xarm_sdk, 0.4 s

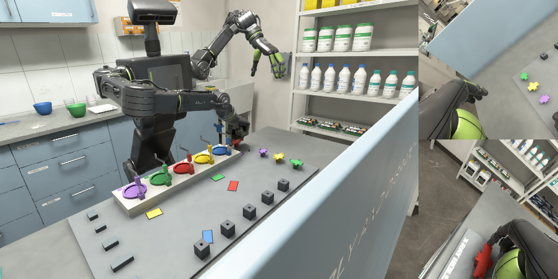R 361 146 39, 0 1 -100, 0 100 1, 35, tips 15 13 124, 15 81 125, 6 44 67, -10 40 60, -21 40 54. L 414 259 300, 0 0 -100, -100 0 0, 96, tips 15 12 123, 21 -106 124, 4 -106 125, -13 -107 122, -28 -104 102. Base. Camera 961 -511 423, -70 59 -39, 66 75 -6
right.set_servo_cartesian([361.2, 146.0, 39.0, 179.3, 0.0, -179.8])
right.set_gripper_position(308)
right.move_thumb(15.0, 12.6, 124.3)
right.move_index(15.1, 81.2, 125.5)
right.move_middle(6.3, 43.5, 67.4)
right.move_ring(-9.6, 40.1, 59.6)
right.move_little(-21.3, 39.8, 53.9)
left.set_servo_cartesian([414.3, 258.9, 299.7, 179.9, -0.1, -89.9])
left.set_gripper_position(850)
left.move_thumb(15.0, 12.0, 123.1)
left.move_index(21.1, -105.6, 124.2)
left.move_middle(4.0, -106.2, 125.3)
left.move_ring(-12.6, -106.9, 121.5)
left.move_little(-28.2, -104.4, 102.2)
base.move(0.0, 0.0, 0.0)

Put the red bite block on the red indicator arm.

right.set_servo_cartesian([361.6, 139.3, 99.9, 179.2, 0.0, -179.8])
right.set_gripper_position(178)
right.move_thumb(15.9, 27.6, 122.5)
right.move_index(16.2, 66.6, 123.7)
right.move_middle(6.3, 44.1, 63.4)
right.move_ring(-9.6, 41.1, 57.0)
right.move_little(-21.3, 41.0, 51.7)
left.set_servo_cartesian([414.5, 259.0, 299.6, 180.0, -0.1, -89.9])
